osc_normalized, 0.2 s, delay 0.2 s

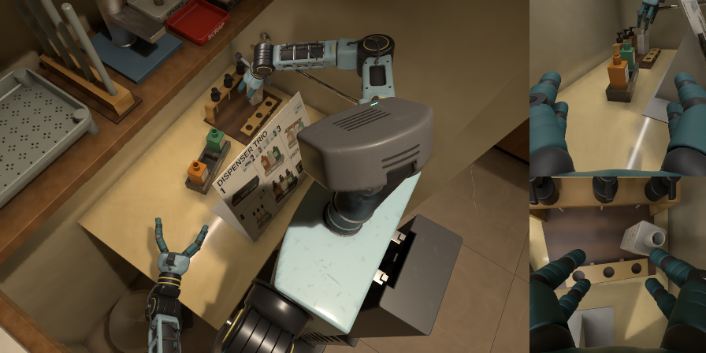R 517 -447 179, 33 -21 -92, -11 -98 19, 64, tips 19 -40 131, 19 40 131, -19 40 131, -19 -40 131. L 408 97 165, 44 -90 -7, -89 -43 -13, 112, tips 19 66 131, 19 -66 131, -19 -66 131, -19 66 131. Base. Camera 85 240 1099, 20 -40 -90, -85 -52 4

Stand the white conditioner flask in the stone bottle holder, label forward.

[-0.006, -0.072, -0.025, 0.007, -0.002, -0.221, -0.16, 0.000, 0.000, 0.000, 0.000, 0.000, 0.000, 0.000, 0.000, 0.000, 0.000, 0.000, 0.000, 0.000, 0.000, 0.000, 0.000, 0.000, 0.000, -1.00, 0.000, 0.000, 0.000, 0.000, 0.000, 0.000, 0.000, 0.000, 0.000, 0.000, 0.000, 0.000, 0.000, 0.000, 0.000]
